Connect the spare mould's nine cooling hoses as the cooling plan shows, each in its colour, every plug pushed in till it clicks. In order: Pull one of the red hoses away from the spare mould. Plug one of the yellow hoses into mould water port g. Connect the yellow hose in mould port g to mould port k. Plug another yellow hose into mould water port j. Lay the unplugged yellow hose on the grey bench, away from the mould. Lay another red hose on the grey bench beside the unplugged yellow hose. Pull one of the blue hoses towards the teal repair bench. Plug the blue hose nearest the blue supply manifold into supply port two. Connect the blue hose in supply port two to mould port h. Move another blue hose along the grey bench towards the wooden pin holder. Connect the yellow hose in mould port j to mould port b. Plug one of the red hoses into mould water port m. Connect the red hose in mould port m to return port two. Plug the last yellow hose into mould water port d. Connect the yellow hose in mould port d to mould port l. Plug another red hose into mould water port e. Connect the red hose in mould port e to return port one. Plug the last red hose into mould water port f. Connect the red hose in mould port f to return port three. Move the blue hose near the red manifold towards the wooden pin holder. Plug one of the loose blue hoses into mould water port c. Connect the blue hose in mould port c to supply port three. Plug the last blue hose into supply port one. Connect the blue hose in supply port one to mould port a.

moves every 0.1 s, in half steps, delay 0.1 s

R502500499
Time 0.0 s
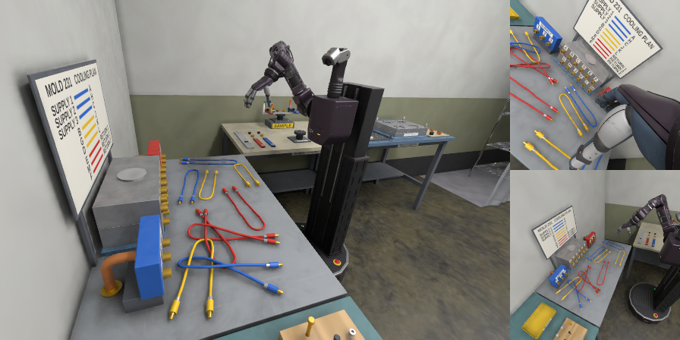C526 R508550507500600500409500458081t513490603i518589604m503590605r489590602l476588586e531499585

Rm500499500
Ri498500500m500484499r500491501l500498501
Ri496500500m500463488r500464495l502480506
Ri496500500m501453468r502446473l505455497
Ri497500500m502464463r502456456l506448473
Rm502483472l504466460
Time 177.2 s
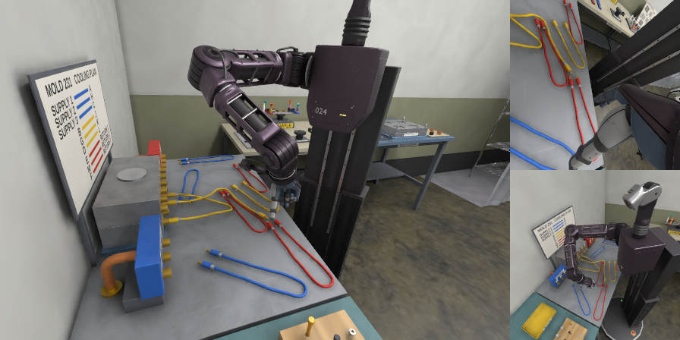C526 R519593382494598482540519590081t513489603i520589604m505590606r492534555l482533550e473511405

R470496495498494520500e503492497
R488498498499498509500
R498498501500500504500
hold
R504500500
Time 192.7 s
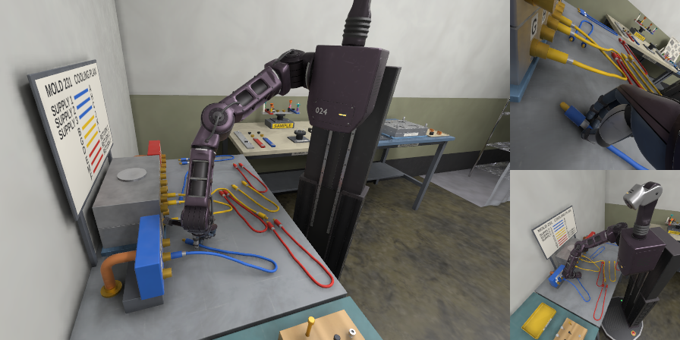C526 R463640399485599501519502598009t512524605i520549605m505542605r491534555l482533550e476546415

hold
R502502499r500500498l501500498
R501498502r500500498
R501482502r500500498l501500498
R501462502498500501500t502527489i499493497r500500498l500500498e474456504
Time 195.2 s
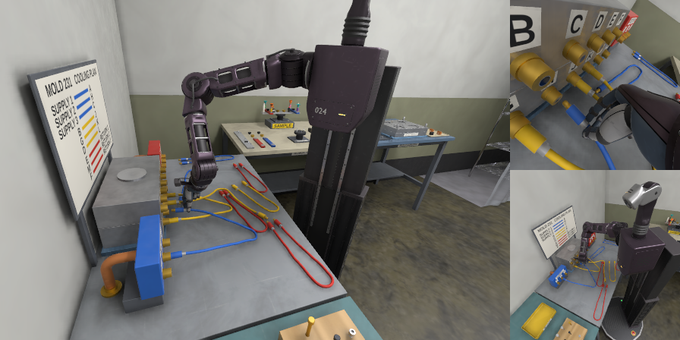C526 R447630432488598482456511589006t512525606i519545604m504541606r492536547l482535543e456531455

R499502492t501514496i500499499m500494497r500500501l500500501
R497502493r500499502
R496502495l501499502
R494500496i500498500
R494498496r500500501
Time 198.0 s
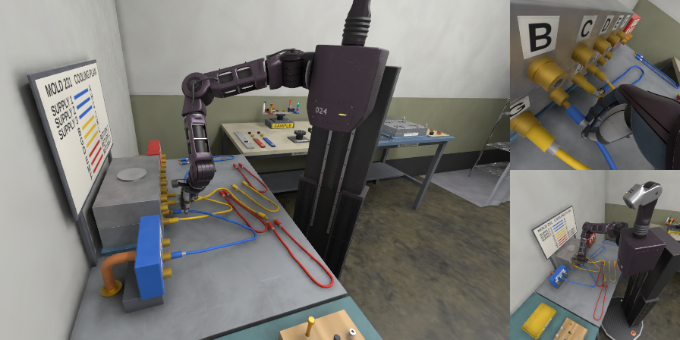C526 R445630430488598482456511589006t512525606i520545605m504541606r492534551l482534546e456531453

R501496502r500500499
R497498499l500500499
R495498498
R494498496
R495498498
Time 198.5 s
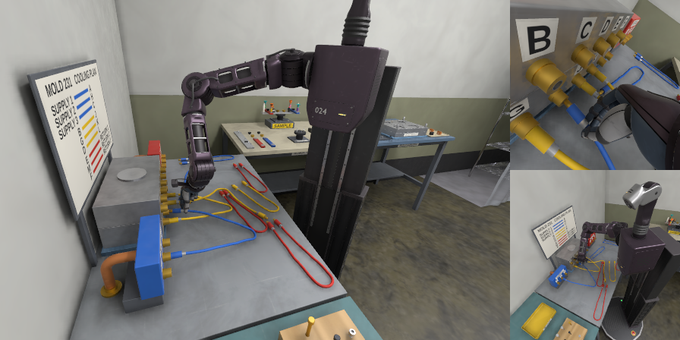C526 R445630430488598482456511589006t513524606i520545604m506541606r492534551l482534546e456531454

Ri500499500
R495500498
Rl500500501
hold
R504498498r500500501
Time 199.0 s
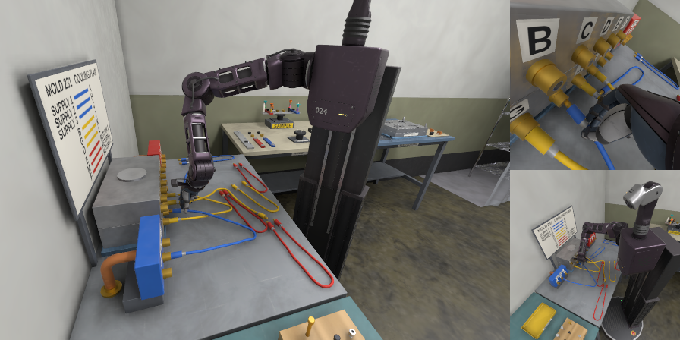C526 R445630430488598482456511589006t513524606i519545604m506541606r492534551l482534546e456531454

R508500499
R508500499
R507500497
R503500497
R498500496r499500499l500500499
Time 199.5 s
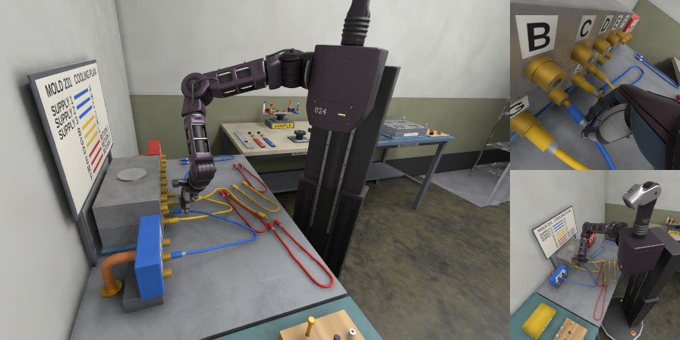C526 R446630430488598482456511589006t513525606i520545604m506541606r492534551l482534547e456531454

R495498498
R492498497
Rr500501499
hold
hold
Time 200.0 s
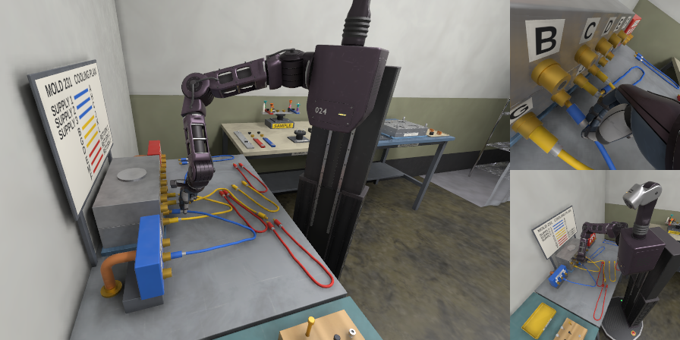C526 R445630429488598482456511589006t513524606i519545604m506541606r491534550l482534546e456531453

R494500507500482500500e500502520
R488500514500468500500r500500501e500502541
R484500509500476500500l500500501e500502532
R482498499i500498500r500499501
R479498491t501517495m498493497
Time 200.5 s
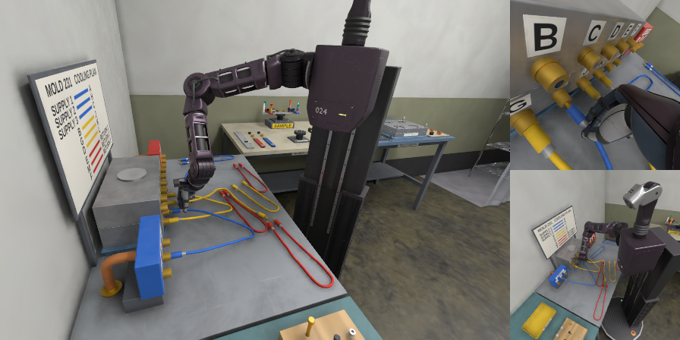C526 R443630431491598481443511582006t513524606i519545604m506541606r492535551l482534546e457532458

R478500488t501518494i500497499
R474500485t501520494i500497499m499492496
R473498483t502522494r500501499l501500499
R476498484t502523493i499497499m499492496
Rt502525492i499496498m497492495
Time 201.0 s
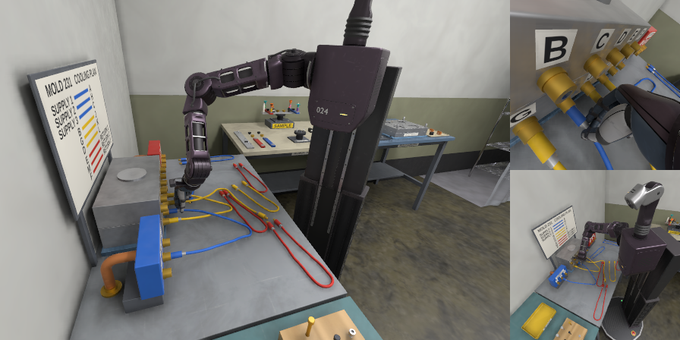C526 R440630431492598481443511581006t513523606i519543604m507539606r492534551l482534546e457532458

R481500486t503527491m498492495r500500499l500500499
Rt503528491i500495498m497491495
R484500487r500500499
R490500491498500501500t503521494i500500499m500498497r500500501l500500501
R495500493500500500500t501508497i501509501m500509499r500499503
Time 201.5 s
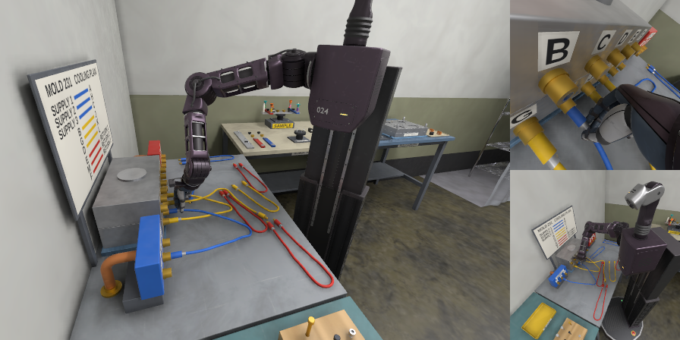C526 R440630431492598481443511581006t512523606i519543604m506539606r492535550l482534545e457532458

R501500497t501498498i502515501m499516499r500499506l500499505
R506500504t501496499i501515502m500519500
R507500506t502495499i501512501m500513501r500499502
R506494504i500504500r500500501
R508482503i500500499m500501500
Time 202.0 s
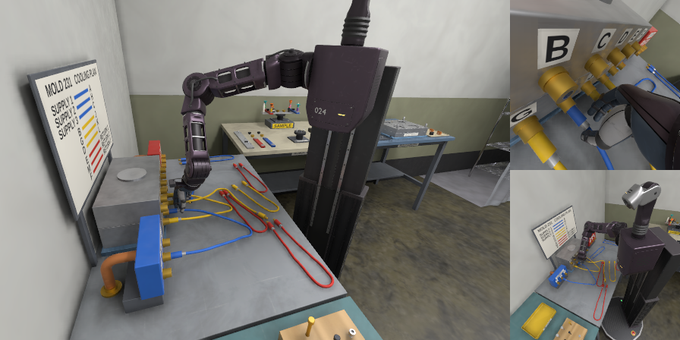C526 R440630431492598481442511581026t513520605i520559605m506558605r492534555l482533550e456531459

R506472504t500501500i500499500
R504466505t500501500i500499500
R502468506
R503480503
hold
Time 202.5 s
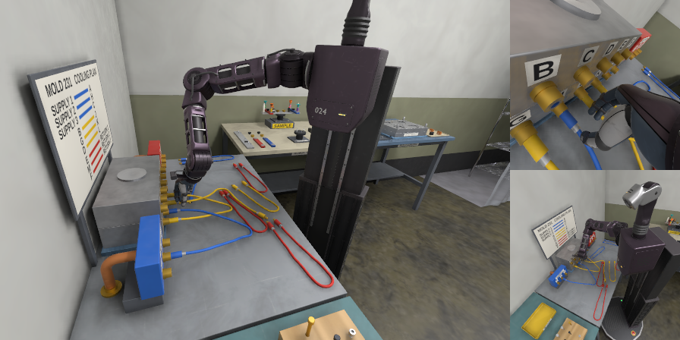C526 R441624432492598481442511581027t513520604i520559605m506559605r492534555l482533550e456527463

hold
hold
Rt500499501i500501501m500499500
R503500501t500493502i499509502m499493497
Rt499482502i496520502m499484482
Rt500475499i496526499m499479466
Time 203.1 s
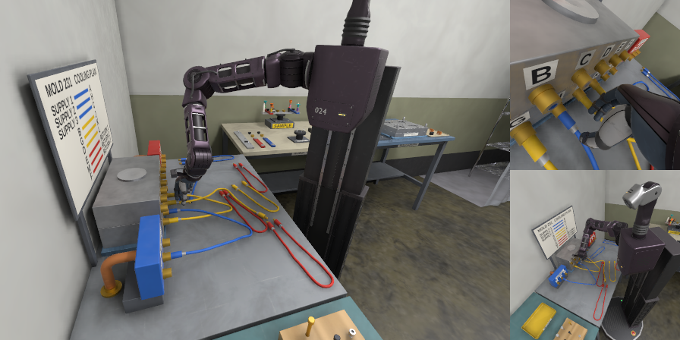C526 R442623432492598481442511581031t513516606i520564607m505555603r492534555l482533550e456527464

Rt500477497i495521496m500486464
Rm500494479
Ri497505498m501500490
Rm501500496
hold
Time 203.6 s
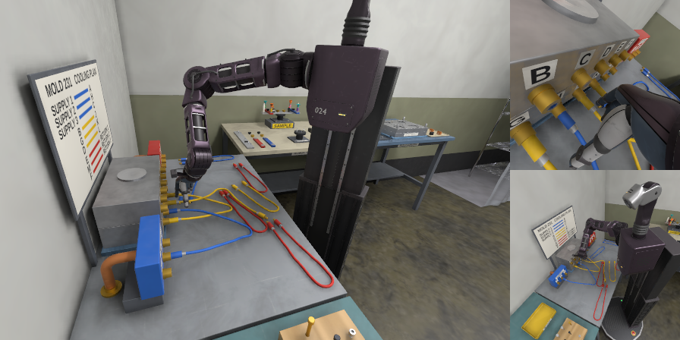C526 R442623432492598481442511581059t513490603i514586605m505537565r492534555l482533550e456527464

hold
Rm500500499
hold
R501498502t500505501i499496501
R502498525502504499500t500510499i499490496
R501498554502508499500t500514493i500488491
R498498588503512497500t500513488i500490488
R496498610503514497500t500511488i501491489
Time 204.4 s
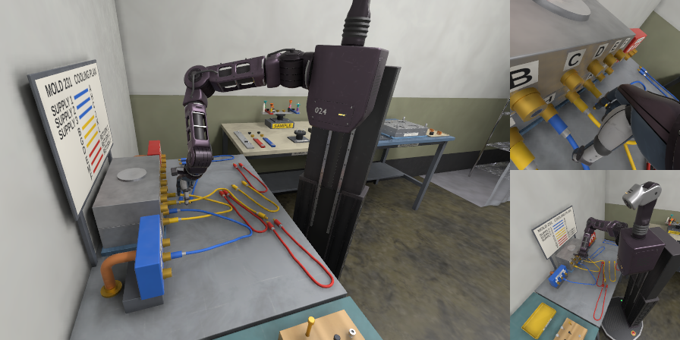C526 R441623438492598482445511583044t513500603i512576603m505537562r492534555l482533550e456526468

R495498619506514498500t501511492i501490494
R494498622506516500500t501511496i501489497e525488581
R492498622506516498500t501509499i501489500
R491498623506516498500t500505500i500495500
R494498620507516497500i501496500
